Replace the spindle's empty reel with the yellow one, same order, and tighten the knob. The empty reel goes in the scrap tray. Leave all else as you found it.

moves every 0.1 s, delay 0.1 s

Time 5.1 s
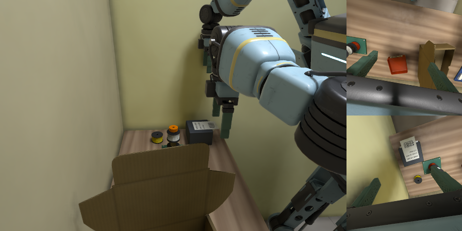C527 R536568492500600500501500400110e582477442 L531577384499600500500500400110e553536311

L504491499
hold
L500499500
hold
hold
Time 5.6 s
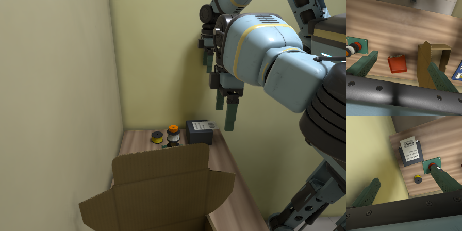C527 R536568492500600500501500400110e582477442 L533572383500600500500500400110e554532311

Re502497504
Re505493511
Re507491515
hold
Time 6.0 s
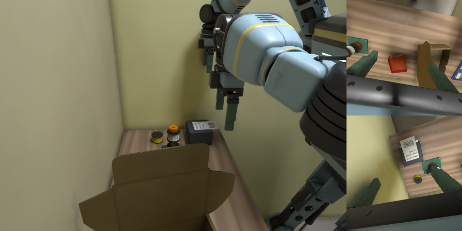C527 R536568492500600500501500400110e584475444 L533571383500600500500500400110e554531311

hold
hold
B500500501
B500500507
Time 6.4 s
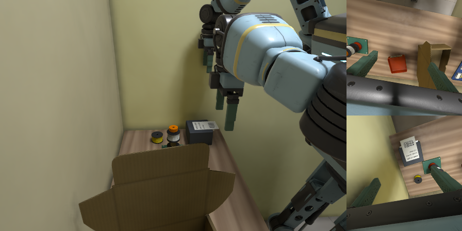C527 R536568492500600500501500400110e585474446 L533571383500600500500500400110e554532311

B499501518
B498501532
B497502544
B497502555
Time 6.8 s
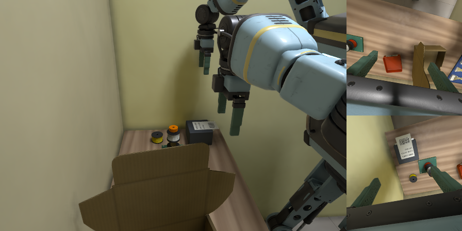C527 R530568484500600500508500400110e582474443 L535571376500600500507500400110e559531306

B496503563
B496503570
B496503574
B496502575
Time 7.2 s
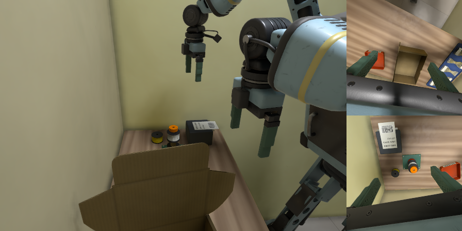C527 R517568460500600500527500404110e576474430 L543571354500600500527500404110e579532291

B496502573
B496503571
B496503565
B496502556
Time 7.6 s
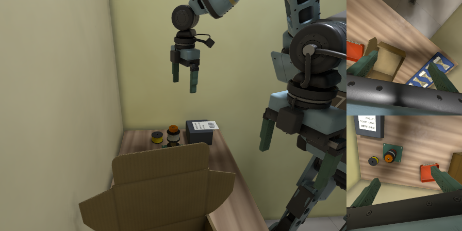C527 R509568434500600500546500411110e572474414 L554571335500600500545500411110e606532279

B497502546
B498501535
B499501522
hold
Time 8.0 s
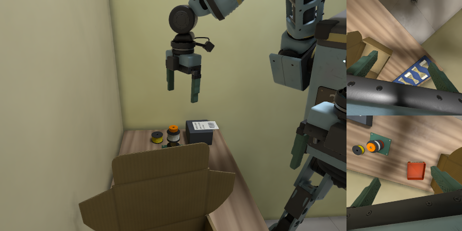C527 R506568412500600500559500419110e572474403 L566571322500600500558500419110e624532275

hold
hold
hold
hold
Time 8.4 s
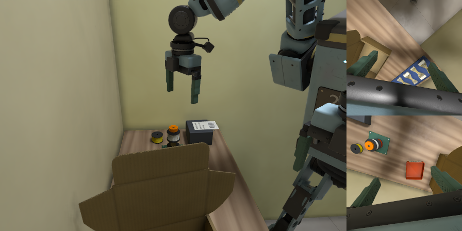C527 R506568411500600500559500419110e572474402 L567571321500600500559500419110e626532274

hold
R499505505500502500460e497504495
R498511512500505500460e493510490
R497519520500510500460e487516487
R496527528500513500466e480522486
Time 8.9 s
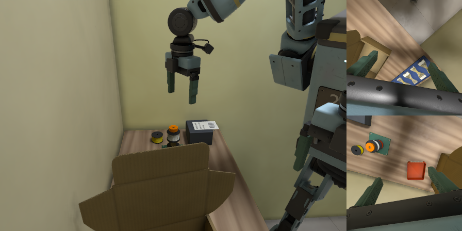C527 R506569413500600500557500418099e571476400 L567571321500600500559500419110e626531274

R494531535500516500500e474521494
R494535538500518500500e468524499
R494536539500518500500
R494536539501518500500
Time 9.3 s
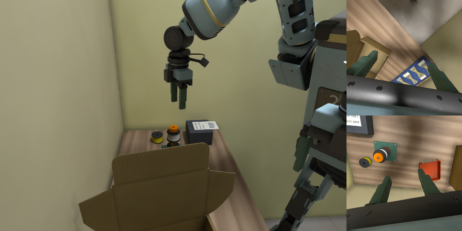C527 R504583427501600499536499407058e559486397 L567571321500600500559500419110e626532274

R495537539501518500500
R495537537500518501500
R495536531500517501500e471520523
R496533524501515500500e476520519
